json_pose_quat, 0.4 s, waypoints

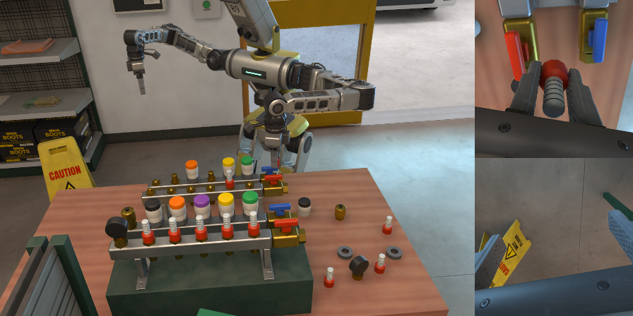R 320 -440 1099, 0 0 -100, 65 76 0, 110. L 428 291 1022, 0 0 -100, -93 -37 0, 28. Base. Camera 1384 872 1759, -67 -51 -54, -58 81 -5
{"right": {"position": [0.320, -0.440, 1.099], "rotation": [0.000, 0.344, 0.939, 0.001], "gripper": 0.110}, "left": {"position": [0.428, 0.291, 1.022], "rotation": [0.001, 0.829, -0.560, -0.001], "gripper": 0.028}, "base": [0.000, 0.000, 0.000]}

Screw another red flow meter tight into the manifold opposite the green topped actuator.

{"right": {"rotation": [0.000, 0.340, 0.940, -0.003]}, "left": {"position": [0.502, 0.248, 1.016], "rotation": [0.000, 0.890, -0.457, 0.001], "gripper": 0.000}}
